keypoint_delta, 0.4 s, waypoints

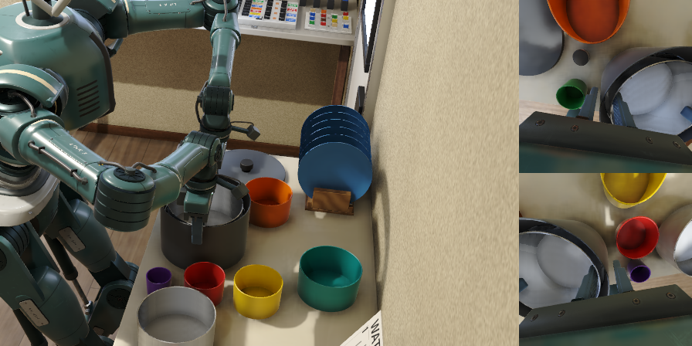R -48 971 1201, 0 100 2, -8 2 -100, 29. L -30 972 1384, -1 100 -4, -9 -4 -100, 28. Base. Camera 1081, 5 56 83, 100 -8 0

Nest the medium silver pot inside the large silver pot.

R499530496499501492500499501 L500529504501500508500498499 B500500500
